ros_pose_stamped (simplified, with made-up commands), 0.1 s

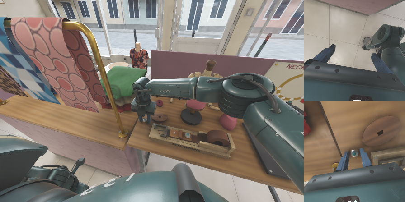R 433 146 795, 0 -1 -100, 0 -100 1, 33. L 105 340 607, -1 0 -100, -1 -100 0, 110. Base. Camera 111 22 1221, 73 19 -65, 26 -97 0
right_pose: {position: {x: 0.4331, y: 0.1457, z: 0.7946}, orientation: {x: 1.000, y: 0.000, z: 0.002, w: 0.003}}
right_gripper: {position: 0.0334}
left_pose: {position: {x: 0.1049, y: 0.3403, z: 0.6074}, orientation: {x: 1.000, y: -0.003, z: -0.004, w: 0.001}}
left_gripper: {position: 0.1100}
base: {forward: 0.0000, left: 0.0000, turn_left: 0.000}

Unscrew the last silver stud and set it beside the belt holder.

right_pose: {position: {x: 0.4331, y: 0.1457, z: 0.8007}, orientation: {x: 1.000, y: 0.000, z: 0.002, w: 0.003}}
right_gripper: {position: 0.0384}
base: {forward: -0.0002, left: 0.0001, turn_left: 0.000}
